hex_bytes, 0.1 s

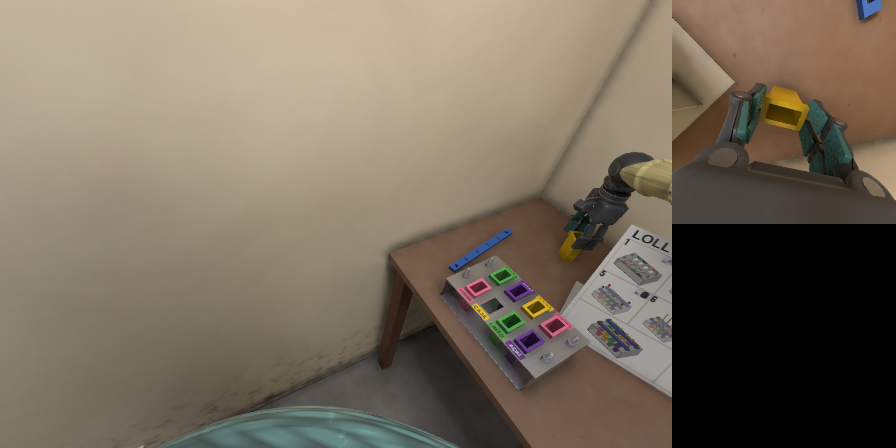R 705 684 636, -1 100 0, 16 0 99, 54. Base. Camera 780, 0 71 71, 100 0 0

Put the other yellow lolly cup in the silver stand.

80580176C8008008009A2800800800
